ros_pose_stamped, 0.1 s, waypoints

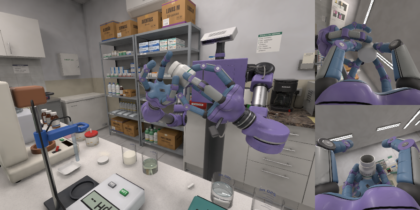R 721 -49 448, 38 59 72, 58 45 -68, 100, tips 0 -68 179, 68 0 179, 2 52 180, -50 -2 180. L 717 6 415, 8 -81 57, 94 25 23, 53, tips 0 36 178, 37 0 178, 0 -36 178, -36 0 178. Camera 1162 152 446, -84 -50 -24, -50 86 -3
right_pose: {position: {x: 0.7206, y: -0.0490, z: 0.4484}, orientation: {x: -0.372, y: 0.060, z: -0.370, w: 0.849}}
right_gripper: {position: 0.0999}
right_thumb: {thumb_x: 0.0000, thumb_y: -0.0678, thumb_z: 0.1787}
right_index: {index_x: 0.0682, index_y: 0.0000, index_z: 0.1790}
right_middle: {middle_x: 0.0016, middle_y: 0.0516, middle_z: 0.1801}
right_ring: {ring_x: -0.0504, ring_y: -0.0018, ring_z: 0.1804}
left_pose: {position: {x: 0.7174, y: 0.0064, z: 0.4153}, orientation: {x: 0.354, y: 0.295, z: -0.497, w: 0.735}}
left_gripper: {position: 0.0525}
left_thumb: {thumb_x: 0.0000, thumb_y: 0.0361, thumb_z: 0.1785}
left_index: {index_x: 0.0365, index_y: -0.0004, index_z: 0.1784}
left_middle: {middle_x: 0.0000, middle_y: -0.0360, middle_z: 0.1779}
left_ring: {ring_x: -0.0357, ring_y: -0.0001, ring_z: 0.1780}

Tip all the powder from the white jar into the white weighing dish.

right_pose: {position: {x: 0.7205, y: -0.0500, z: 0.4487}, orientation: {x: -0.372, y: 0.061, z: -0.372, w: 0.848}}
right_gripper: {position: 0.0842}
right_thumb: {thumb_x: 0.0000, thumb_y: -0.0684, thumb_z: 0.1787}
right_index: {index_x: 0.0681, index_y: 0.0000, index_z: 0.1790}
right_middle: {middle_x: 0.0001, middle_y: 0.0432, middle_z: 0.1785}
right_ring: {ring_x: -0.0426, ring_y: 0.0003, ring_z: 0.1783}
left_pose: {position: {x: 0.7176, y: 0.0081, z: 0.4134}, orientation: {x: 0.354, y: 0.298, z: -0.494, w: 0.736}}
left_gripper: {position: 0.0642}
left_thumb: {thumb_x: 0.0000, thumb_y: 0.0441, thumb_z: 0.1788}
left_index: {index_x: 0.0445, index_y: -0.0004, index_z: 0.1788}
left_middle: {middle_x: 0.0000, middle_y: -0.0436, middle_z: 0.1784}
left_ring: {ring_x: -0.0432, ring_y: -0.0002, ring_z: 0.1784}
